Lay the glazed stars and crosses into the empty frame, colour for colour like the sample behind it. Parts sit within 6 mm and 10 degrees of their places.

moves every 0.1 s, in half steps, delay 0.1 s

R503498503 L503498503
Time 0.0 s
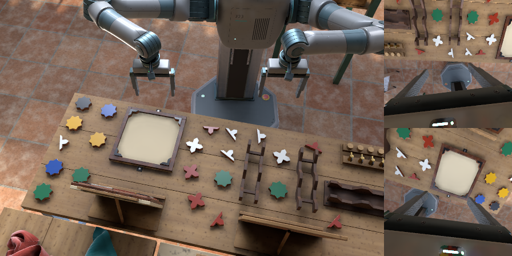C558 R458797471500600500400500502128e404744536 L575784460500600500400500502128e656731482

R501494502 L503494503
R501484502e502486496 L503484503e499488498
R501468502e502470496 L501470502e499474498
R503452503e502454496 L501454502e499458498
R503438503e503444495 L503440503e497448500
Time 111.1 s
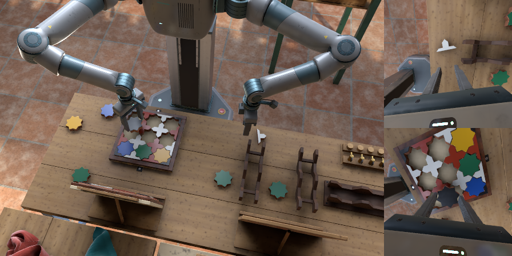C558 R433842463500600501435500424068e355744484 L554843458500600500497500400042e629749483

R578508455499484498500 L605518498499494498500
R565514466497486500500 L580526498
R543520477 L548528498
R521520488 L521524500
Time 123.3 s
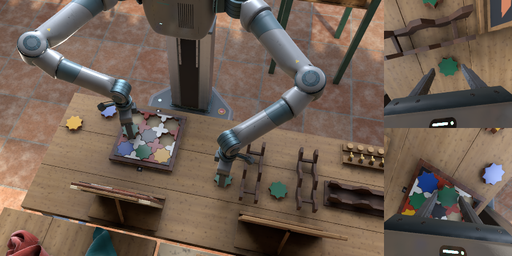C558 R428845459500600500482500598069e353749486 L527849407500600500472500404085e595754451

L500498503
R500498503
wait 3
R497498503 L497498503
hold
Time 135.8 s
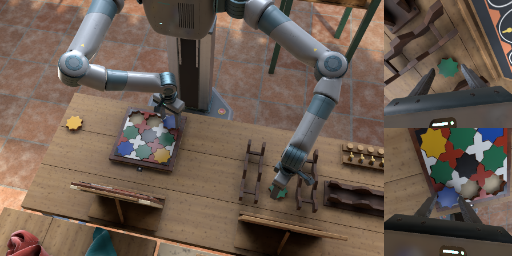C558 R471848470500600500418499557069e391753466 L581852395500600500441500419085e615753467

R500512503499500498510 L497514503500500500474
R498504501499500498508
hold
hold
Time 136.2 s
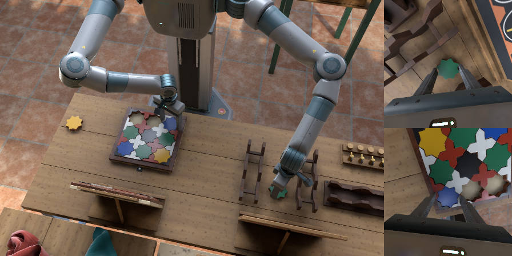C558 R471851470500600500418500557077e391755466 L581855395500600500441500419069e614754466

R497496503 L500496503
R493476504500504500500 L500474503
R483456504500508500500 L500446503
R461450504500512500500 L498406501
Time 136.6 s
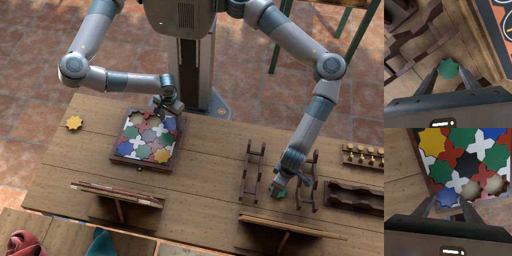C558 R470849470500600500418500557077e390755466 L581854395500600500441500419069e615754466

R441458505500516500508 L492378506
R423474505500520500500 L473372518
R416486506500522500500 L447382534500500500500
R413494505500520500500e420484536 L418416551
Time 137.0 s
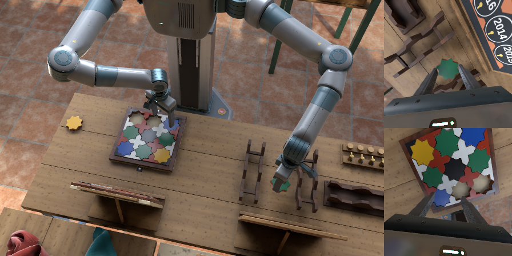C558 R461843471500600500424500565085e382750469 L579836396500600500441500419069e618748469

R413496505500520500500e423486539 L396450566e496480495
R414498504500520500500 L383478575e488488486
R414498504500522500500 L375490579
R413500505501522502500 L374496580501498502500
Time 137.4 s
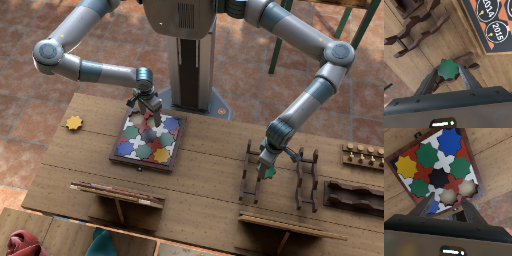C558 R448843471500600500432500573085e369748475 L563828406500600499441500419069e619744470

R413498505501520502500 L374496580
R413498505501520502500 L374498580
R414498504498520501500 L374498580
R414498504498520501500e432490560 L373498579500500500500e441504445
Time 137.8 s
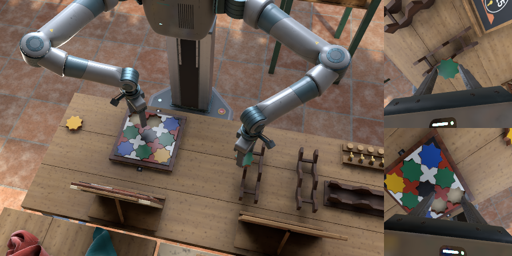C558 R434843472500600501441500580085e356747484 L543828418500600500442500418069e614744465

R414498504498520501500e434488561 L373496579e430504442
R413498505500520500500e436488564 L374496580e423500440
R413500505500522500500e436490567 L374498580
R413500505500522500500 L374498580
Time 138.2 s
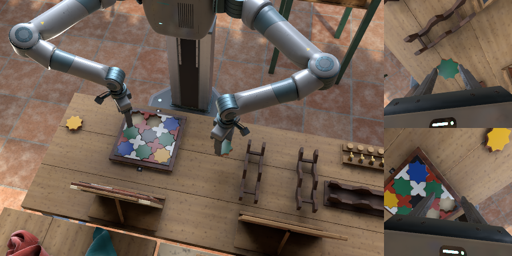C558 R420843472500600500450500587085e345746494 L523828431500600499442500418069e604745457

R414498504500522500500 L374498580
R414498504500520500500 L375498579501498502500
R414498504500520500500 L375498579
R416498506500520500500 L375498579e372510448
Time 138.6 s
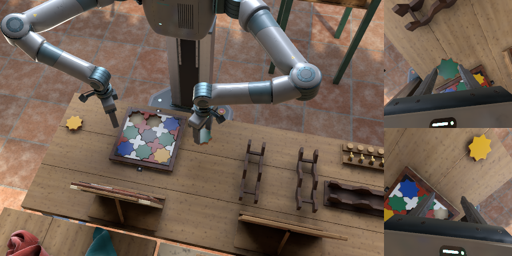C558 R406843472500600500461500592085e335745505 L503828443500600500443500418069e588746447

R416498506498520501500 L375496579
R416498506500522503500 L377498580
R416500506500522503500 L377498580
R414500504501522502500 L377498580
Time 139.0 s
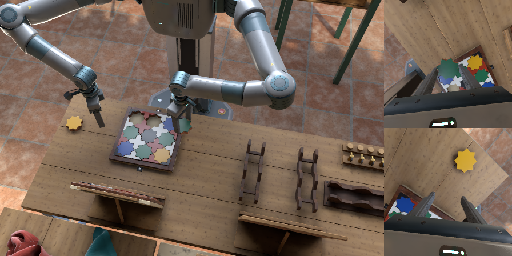C558 R392843473500600500472500596085e328744517 L482828455500600500443500418069e567748439

R414498504500520500500e470494564 L377498578
R414498504500520500500e473494562 L377504578
R417498504498520501500e478492555 L383514575
R417500504498520501500 L405542562
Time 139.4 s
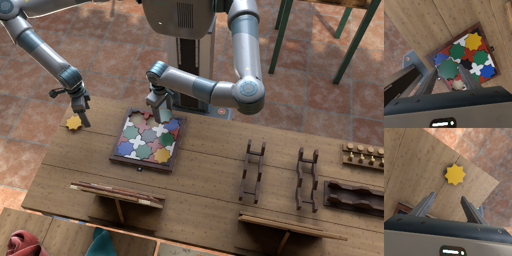C558 R378843473500600500483500599085e323743528 L462828468500600500443500418069e543751435

R420506505500520500500 L434568545e417550513
R427516504500520500500 L464582525
R440526503501518502500 L485580513
R460528502500514503500 L498560504
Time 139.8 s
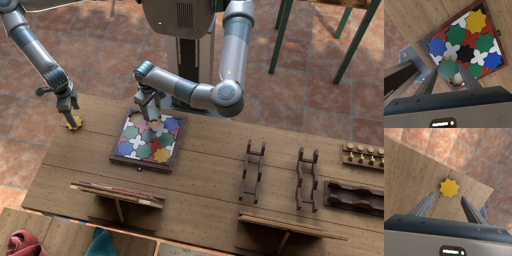C558 R365845474501600500494500600085e320743537 L451839475500600500443500418069e526758437

R480524501 L503540503500498500500
R493514501
L501508502
R503502503500500500500
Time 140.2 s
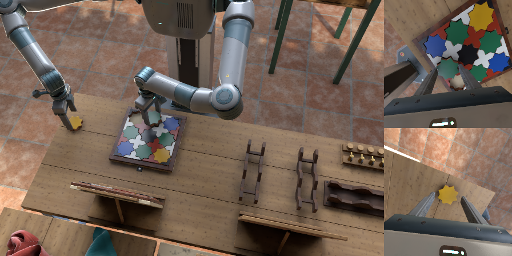C558 R361848474500600500499500600085e319745538 L451845475500600500444500417069e526764438

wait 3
R501496502
L504496502
L506498500
hold
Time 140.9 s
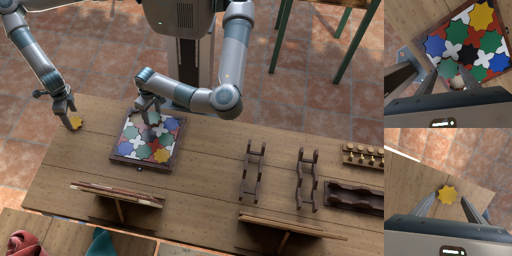C558 R361849474500600500499500600085e319745538 L451846475500600500444500417069e526764438

hold
hold
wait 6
R506498500
hold
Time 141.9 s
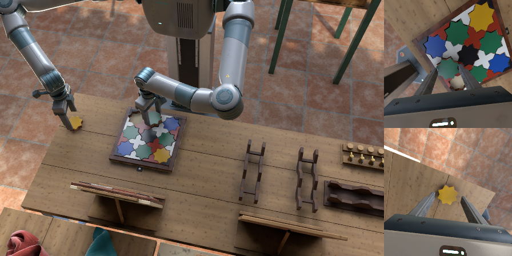C558 R361849474500600500499500600085e319745539 L451846475500600500444500417069e526764438

hold
hold
hold
R504506502 L504500502498502501500
R504514502 L504502502
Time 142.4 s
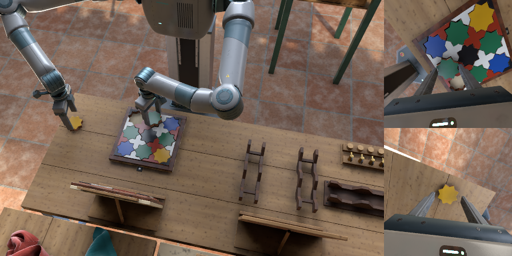C558 R362849474500600500499500600085e319745538 L451846475500600500444500417069e526764438

R504518502 L504506502
R503514500 L503512500
R503516500 L503520500
R503522500 L501524502
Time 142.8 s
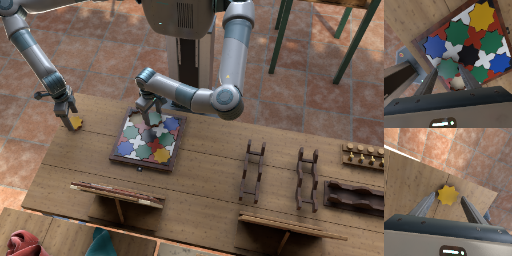C558 R362852474500600500499500600085e320746537 L452847475500600499443500418069e526765438

R503520500 L501520502
R501514502500500500474 L501512502500500500510
L501504502500500500508
hold
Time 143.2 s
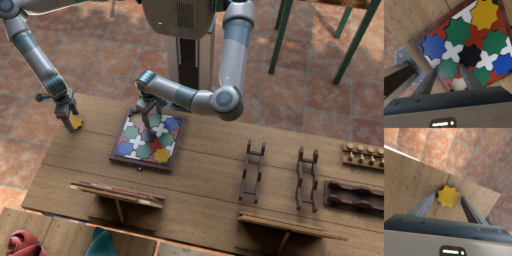C558 R362855474500600500499500600071e320748536 L451851475500600500443500418079e526767439

hold
R503494503 L504494502
R503474503 L509476498
R507448502 L518452493
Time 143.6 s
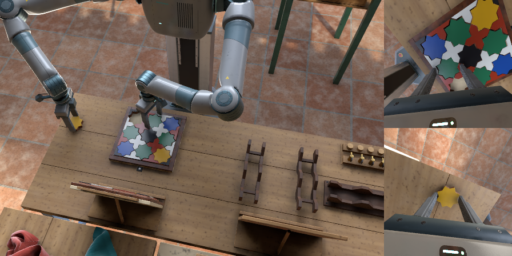C558 R362855474500600500499500600069e320748536 L451851475500600500443500418077e526767439

R534426503500496500500e499470498 L544440478
R566420504500494500500e506468476 L573438462500500500508
R604438509500492500500e516474450 L598448449
R628462509500490500500 L611460443
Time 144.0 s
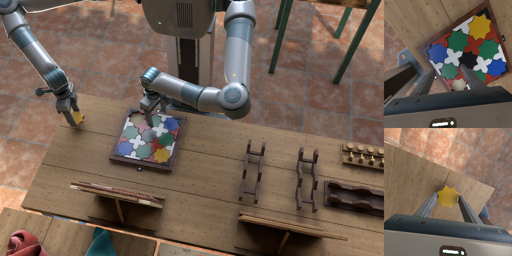C558 R367844474500600500497500600069e320744537 L458842471500600499443499418085e533761437

R640482510500490500500 L614466440
R644492512500490500500 L614470440
R644496512500490500500 L613468441e629460517
R643498515500490500500 L613470441e630462524
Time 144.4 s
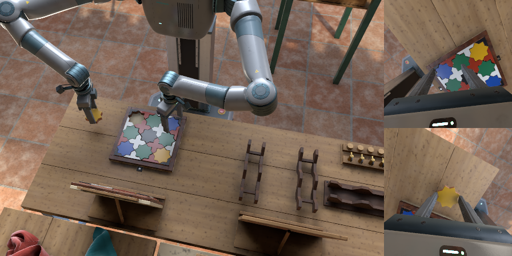C558 R389841476499600500492500600069e324743524 L476836461500600500443500418085e554755437

R645498514499490498500 L614470440e628462531
R645498514502490499500 L616470439e626464538
R641500512502492499500 L614470440
R632502511500492500500e593518390 L611470443
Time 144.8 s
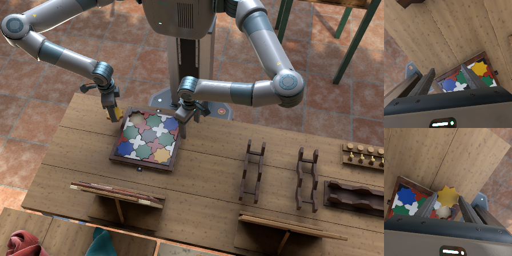C558 R412841477500600500486500599069e335746506 L495832451500600500443500418085e575749441

R611508511499492498500 L597476450
R587516510 L580478459
R553520507 L555484472
R527520504 L535488483
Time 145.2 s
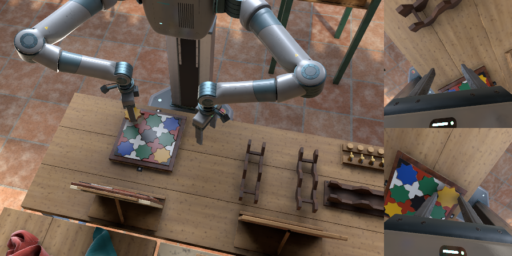C558 R430843479500600500482500598069e349749490 L510828443500600500443500418085e592745448

hold
R501506502500498500500 L507496496
hold
hold
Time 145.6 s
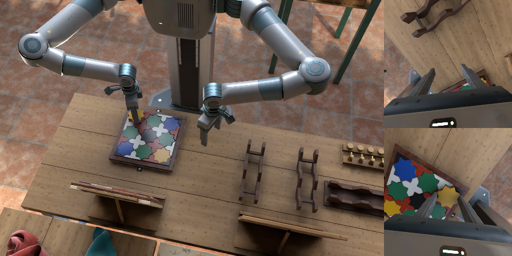C558 R432846479500600500482500598069e352752488 L513827441500600500443500418085e596744451

R500498503500500500500
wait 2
L498498504
R497498503 L495498504
hold
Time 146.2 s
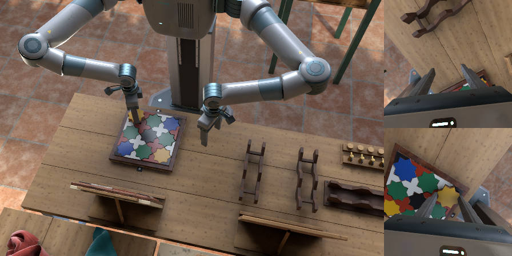C558 R432846479500600500482500598069e352752488 L513827441500600500443500418085e596744451

hold
hold
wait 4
R500502503
R500504503
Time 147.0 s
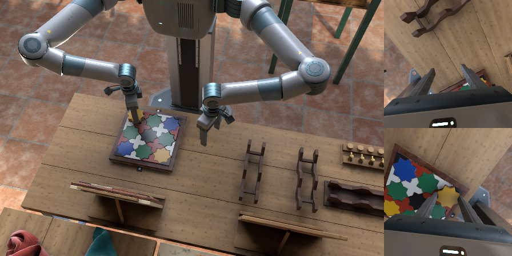C558 R432846479500600500482500598069e352752488 L513827441500600500443500418085e595744451

R500510503
R500512503
R500520503
R500524503
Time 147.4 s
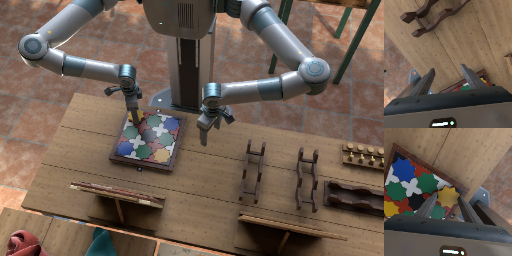C558 R432847479500600500482500598069e352753488 L513827441500600500443500418085e596744451

R501520502
R500512500500500500510
R500504500500500500508
hold
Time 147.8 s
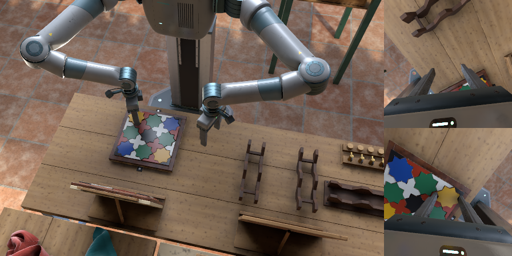C558 R432851479500600500482500598078e352756488 L513827441500600500443500418085e596744451

hold
R500494503
R501474504
R502448506e499462496
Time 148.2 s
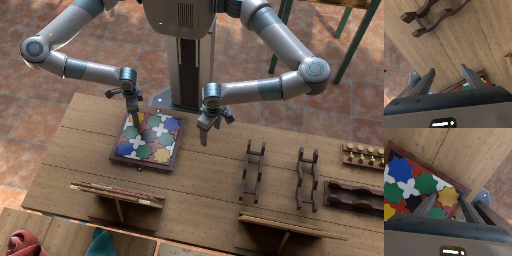C558 R432851479500600500482500598077e352756488 L513827441500600500443500418085e596744451

R509424511e499448493
R514410517500500500508e504436489
R521406524
R523408528
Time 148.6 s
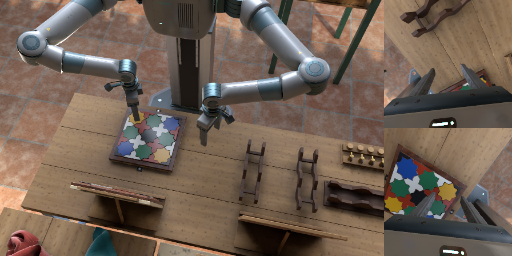C558 R433839480500600500482500598085e352749487 L513827441500600500443500418085e596744451

R525414526
R522424526
R517444520
R512462514
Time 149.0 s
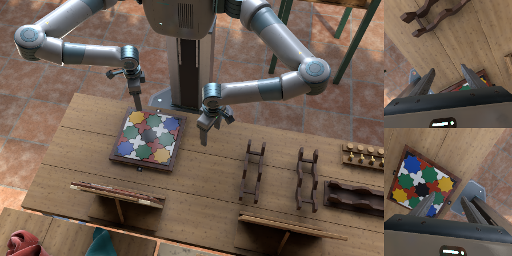C558 R437826484500600500482500598085e354740485 L513827441500600500443500418085e596744451

R506480508
hold
R500496503
hold
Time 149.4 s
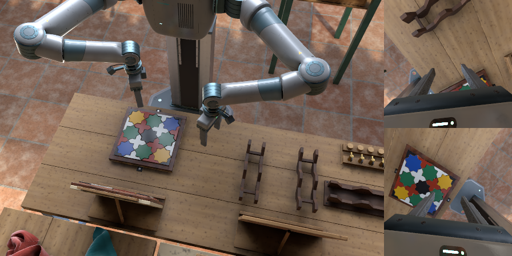C558 R438822485500600500482500598085e356737484 L513827441500600500443500418085e596744451

hold
hold
hold
hold
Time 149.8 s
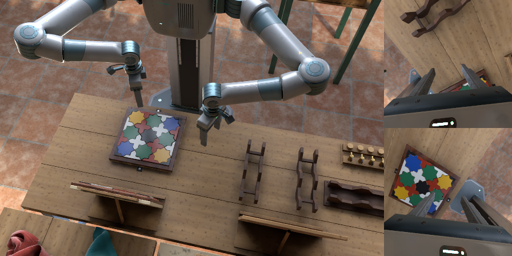C558 R438822485500600500482500598085e356737484 L513827441500600500443500418085e596744451

hold
hold
